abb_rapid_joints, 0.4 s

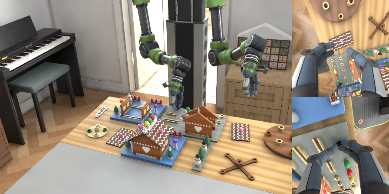R joints -54 5 94 -36 -80 -116, 393 100 34, 0 0 -100, -99 17 0, 7, tips 0 -13 145, 12 10 146, -12 12 147. L joints 45 5 121 36 -91 127, 449 489 204, 17 12 -98, 95 -29 12, 30, tips 0 24 145, 12 -23 146, -12 -24 147. Torso joints 655. Base. Camera 1863 635 951, -79 -39 -48, -41 91 -7
T_ROB_R: MoveAbsJ [-54.0,4.6,93.8,-35.9,-80.4,-115.8], vmax, fine, tool0;
T_ROB_R: g_MoveTo 7.0;
T_ROB_R: Set_thumb [0.0,-12.9,145.1];
T_ROB_R: Set_index [11.5,10.5,146.2];
T_ROB_R: Set_middle [-11.5,11.9,147.3];
T_ROB_L: MoveAbsJ [44.7,4.9,120.8,35.7,-90.9,127.3], vmax, fine, tool0;
T_ROB_L: g_MoveTo 30.3;
T_ROB_L: Set_thumb [0.0,24.0,145.0];
T_ROB_L: Set_index [11.5,-23.0,146.3];
T_ROB_L: Set_middle [-11.5,-23.7,146.8];
Set_torso [654.6];
Set_base [0.0,0.0,0.0];

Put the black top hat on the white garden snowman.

T_ROB_R: MoveAbsJ [-47.4,-0.8,108.2,-32.1,-84.6,-126.1], vmax, fine, tool0;
T_ROB_R: g_MoveTo 0.0;
T_ROB_R: Set_thumb [0.0,-4.5,141.9];
T_ROB_R: Set_index [11.5,5.3,144.1];
T_ROB_R: Set_middle [-11.5,2.7,143.5];
T_ROB_L: MoveAbsJ [44.7,4.8,120.8,35.7,-90.9,127.4], vmax, fine, tool0;
T_ROB_L: g_MoveTo 30.4;
T_ROB_L: Set_thumb [0.0,24.1,145.0];
T_ROB_L: Set_index [11.5,-22.4,146.2];
